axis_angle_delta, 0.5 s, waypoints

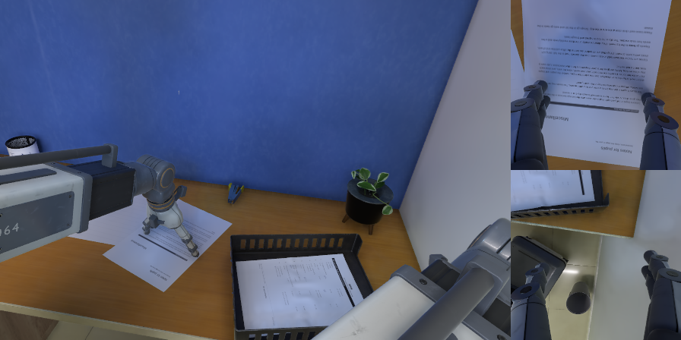R 527 -304 182, 24 4 -97, 59 -80 12, 126, tips 0 -75 146, 12 74 147, -12 74 147. L 573 281 21, 21 9 -97, 10 -99 -7, 126, tips 0 74 146, 12 -74 147, -12 -74 147. Camera 131 -221 646, 73 44 -53, 56 -83 7

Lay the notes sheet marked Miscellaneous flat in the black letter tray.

right position: 0.0 0.0 0.0; middle: 0.0 0.0 0.0
left position: 0.6 0.6 0.5; rotation: -0.30 0.95 -0.01 6.7; thumb: 0.0 0.1 -0.1; index: 0.0 0.0 0.0; middle: 0.0 0.1 0.0
